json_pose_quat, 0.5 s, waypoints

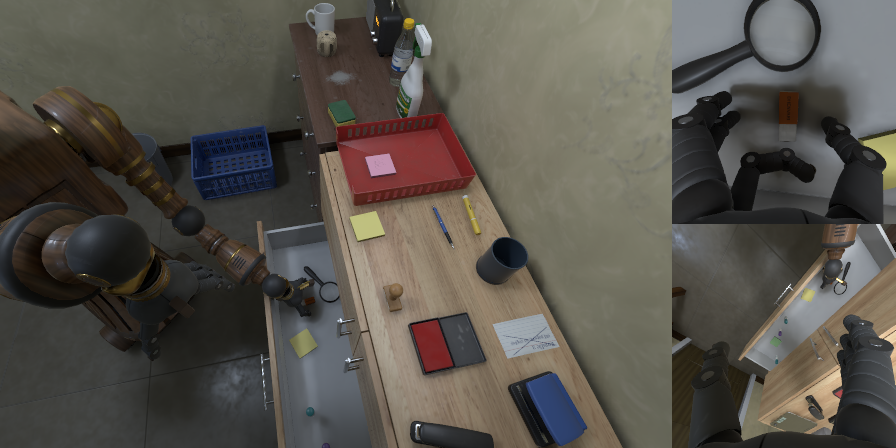R 653 31 708, 0 0 -100, 0 100 0, 126, tips 0 -75 145, 23 74 147, 0 74 147, -23 74 147. L 630 318 21, 24 29 -93, 77 -64 0, 96, tips 0 54 145, 23 -66 146, 0 -59 147, -23 22 97. Camera 940 26 1271, -27 44 -86, 83 55 2
{"right": {"position": [0.653, 0.031, 0.708], "rotation": [0.000, 0.000, -1.000, 0.000], "gripper": 0.126, "thumb": [0.000, -0.075, 0.145], "index": [0.023, 0.074, 0.147], "middle": [0.000, 0.074, 0.147], "ring": [-0.023, 0.074, 0.147]}, "left": {"position": [0.630, 0.318, 0.021], "rotation": [0.081, -0.890, -0.414, -0.172], "gripper": 0.096, "thumb": [0.000, 0.054, 0.145], "index": [0.023, -0.066, 0.146], "middle": [0.000, -0.059, 0.147], "ring": [-0.023, 0.022, 0.097]}}

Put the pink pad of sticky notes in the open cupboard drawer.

{"left": {"position": [0.626, 0.334, 0.057], "rotation": [0.089, -0.887, -0.408, -0.196], "gripper": 0.094, "thumb": [0.000, 0.053, 0.145], "index": [0.023, -0.065, 0.146], "middle": [0.000, -0.059, 0.146], "ring": [-0.023, 0.022, 0.098]}}
